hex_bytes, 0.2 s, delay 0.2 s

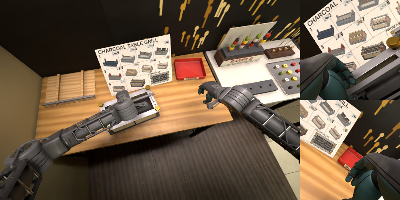R 268 632 297, 0 100 0, -17 0 99, 36, tips 15 21 125, 24 72 125, 7 72 125, -10 41 66. L -125 708 299, -2 100 4, 40 4 -92, 20, tips 15 -29 124, 24 -64 125, 6 -64 125, -10 -40 64. Base. Head 1 66. Camera 825, 0 91 40, 100 0 0

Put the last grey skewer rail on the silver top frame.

800800800800800800A0180080080080080080080080080080080080078B7B973980080180EC9D8008008008008008008008008008007FF80E800800800800800
